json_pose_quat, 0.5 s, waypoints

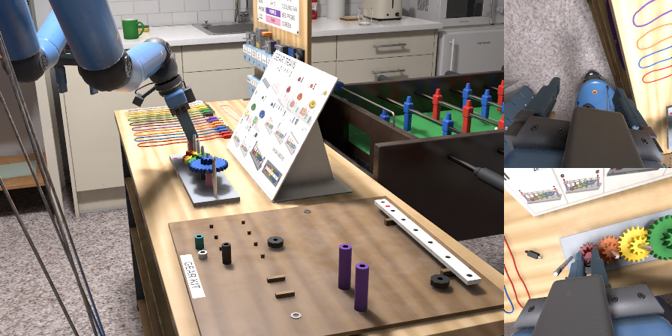R 494 129 85, 31 -13 -94, -38 -92 0, 14. L 349 538 154, 0 0 -100, 60 -80 0, 94. Base. Camera -214 -1207 524, 52 78 -34, 83 -56 -3
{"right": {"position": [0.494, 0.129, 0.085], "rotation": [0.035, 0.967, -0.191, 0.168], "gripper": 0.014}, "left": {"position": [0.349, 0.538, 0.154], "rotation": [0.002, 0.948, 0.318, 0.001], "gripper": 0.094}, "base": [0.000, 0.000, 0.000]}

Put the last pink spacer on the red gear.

{"right": {"position": [0.494, 0.129, 0.079], "rotation": [0.034, 0.967, -0.191, 0.168], "gripper": 0.025}, "left": {"position": [0.349, 0.538, 0.153]}}
